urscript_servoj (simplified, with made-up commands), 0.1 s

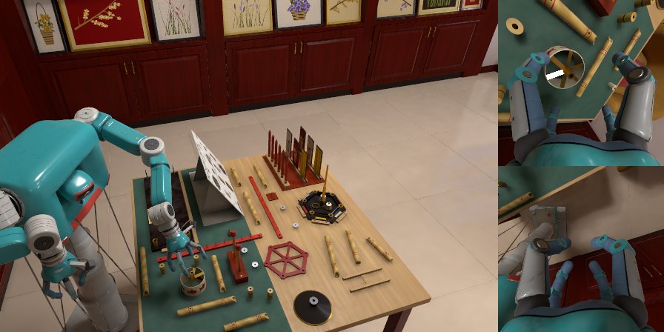R joints 109 107 -98 129 -70 88 -8, 308 -407 345, 0 0 -100, -67 -74 0, 43, tips 0 -28 123, 28 0 123, 0 28 123, -28 0 123. L joints 83 3 -85 59 -117 57 95, 534 -120 129, 41 -23 -88, 90 26 35, 112, tips 0 63 123, 63 0 123, 0 -63 124, -63 0 123. Torso joints 527. Base. Camera 877 -918 1178, -12 80 -59, 99 13 -2
right: servoj([1.9095, 1.8731, -1.7113, 2.2506, -1.2206, 1.5291, -0.1334])
right: rq_move(169)
right: set_thumb([0.000, -0.028, 0.123])
right: set_index([0.028, 0.000, 0.123])
right: set_middle([0.000, 0.028, 0.123])
right: set_ring([-0.028, 0.000, 0.123])
left: servoj([1.4520, 0.0476, -1.4855, 1.0307, -2.0454, 0.9890, 1.6514])
left: rq_move(29)
left: set_thumb([0.000, 0.063, 0.123])
left: set_index([0.063, 0.000, 0.123])
left: set_middle([0.000, -0.063, 0.124])
left: set_ring([-0.063, 0.000, 0.123])
set_torso([0.527])
set_base([0.000, 0.000, 0.0000])

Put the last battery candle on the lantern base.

right: servoj([1.9103, 1.8687, -1.7109, 2.2500, -1.2206, 1.5303, -0.1298])
right: set_index([0.028, 0.000, 0.124])
right: set_middle([0.000, 0.028, 0.124])
right: set_ring([-0.028, 0.000, 0.124])
left: servoj([1.4253, 0.0158, -1.4967, 0.9831, -2.0826, 0.9529, 1.6910])
left: rq_move(28)
left: set_thumb([0.000, 0.063, 0.124])
set_base([0.000, 0.000, 0.0001])
